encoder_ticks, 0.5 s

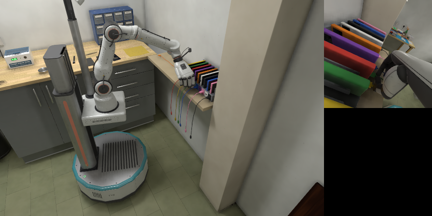R joints -9 13 104 -63 69 93, 649 -42 916, 18 3 -98, 22 -98 1, 0, tips 23 55 155, 26 74 157, 9 62 98, -14 57 88, -30 57 79. Torso joints 392. Base. Camera 242 -1273 1728, 13 78 -61, 98 -18 -1
1950,2192,3234,1329,2832,3106,0,23,55,155,26,74,157,9,62,98,-14,57,88,-30,57,79,392,0,0,2048

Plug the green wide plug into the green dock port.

1949,2211,3206,1331,2838,3096,0,26,64,150,28,64,152,9,62,90,-15,58,80,-30,59,73,392,0,0,2048
